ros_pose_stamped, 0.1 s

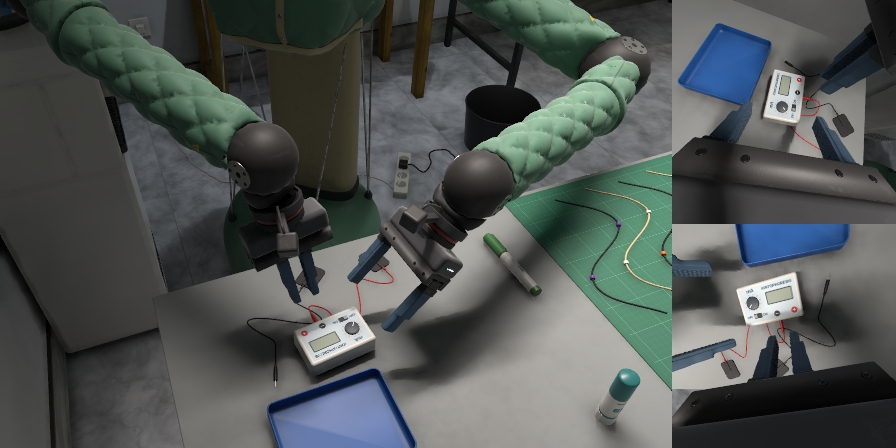R 826 371 77, 10 26 -96, 73 -67 -10, 17. L 810 471 79, 52 -48 -71, -68 -74 0, 85. Camera 1310 597 711, -68 -25 -69, -34 94 0
right_pose: {position: {x: 0.8263, y: 0.3714, z: 0.0771}, orientation: {x: -0.909, y: -0.392, z: -0.097, w: 0.099}}
right_gripper: {position: 0.0174}
left_pose: {position: {x: 0.8098, y: 0.4705, z: 0.0793}, orientation: {x: 0.861, y: -0.336, z: 0.354, w: 0.139}}
left_gripper: {position: 0.0850}

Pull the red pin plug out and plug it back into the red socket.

right_pose: {position: {x: 0.8248, y: 0.3736, z: 0.0684}, orientation: {x: -0.909, y: -0.392, z: -0.097, w: 0.099}}
left_pose: {position: {x: 0.8111, y: 0.4673, z: 0.0699}, orientation: {x: 0.861, y: -0.336, z: 0.354, w: 0.139}}
